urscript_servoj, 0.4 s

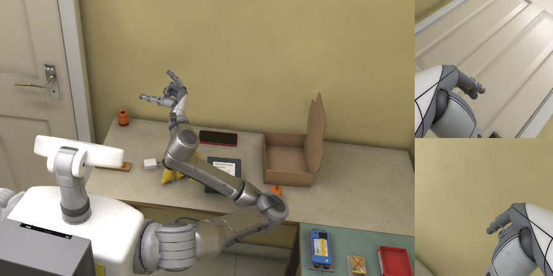R joints 54 44 -43 136 -9 -61 154, 574 -23 369, 40 91 13, 89 -41 21, 74, tips 9 -10 133, 17 112 134, 6 47 80, -11 43 72. L joints -31 25 69 141 -85 30 -127, 297 457 290, 86 -49 14, -42 -83 -37, 104, tips 9 10 133, 26 -112 135, 7 -113 135, -11 -43 71. Torso joints 551. Base. Camera -623 -436 1241, 74 15 -65, 25 -97 6
servoj([0.9370, 0.7716, -0.7479, 2.3780, -0.1510, -1.0590, 2.6866]) # right
rq_move(74) # right
set_thumb([0.009, -0.010, 0.133]) # right
set_index([0.017, 0.112, 0.134]) # right
set_middle([0.006, 0.047, 0.080]) # right
set_ring([-0.011, 0.043, 0.072]) # right
servoj([-0.5467, 0.4349, 1.2086, 2.4644, -1.4824, 0.5308, -2.2122]) # left
rq_move(0) # left
set_thumb([0.009, 0.010, 0.133]) # left
set_index([0.026, -0.112, 0.135]) # left
set_middle([0.007, -0.113, 0.135]) # left
set_ring([-0.011, -0.043, 0.071]) # left
set_torso([0.551])
set_base([0.000, 0.000, 0.0000])

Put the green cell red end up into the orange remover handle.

servoj([0.9294, 0.7755, -0.7430, 2.3717, -0.1501, -1.0469, 2.6891]) # right
rq_move(73) # right
set_middle([0.006, 0.047, 0.081]) # right
servoj([-0.5477, 0.4427, 1.2043, 2.4695, -1.5029, 0.5267, -2.1922]) # left
set_base([-0.069, 0.054, 0.1138])
